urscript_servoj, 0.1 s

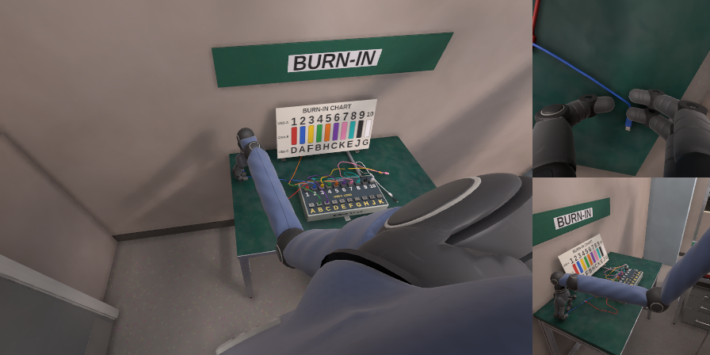R joints 22 5 15 74 -6 -97 -88, 823 -432 3, 1 0 -100, 21 98 1, 19, tips 0 -22 158, 15 21 160, -15 19 159. Torso joints 941. Base. Head -35 50. Camera 119 -50 952, 52 -36 -77, -57 -82 0
servoj([0.3900, 0.0938, 0.2630, 1.2965, -0.1003, -1.6872, -1.5380])
rq_move(223)
set_thumb([0.000, -0.022, 0.158])
set_index([0.015, 0.021, 0.160])
set_middle([-0.015, 0.019, 0.159])
set_torso([0.941])
set_base([0.000, 0.000, 0.0000])
set_head([-0.6096, 0.8740])

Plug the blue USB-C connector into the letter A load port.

servoj([0.3903, 0.0945, 0.2594, 1.2926, -0.1002, -1.6864, -1.5366])
rq_move(218)
set_middle([-0.015, 0.026, 0.163])
set_base([0.000, 0.000, 0.0001])
set_head([-0.6075, 0.8730])
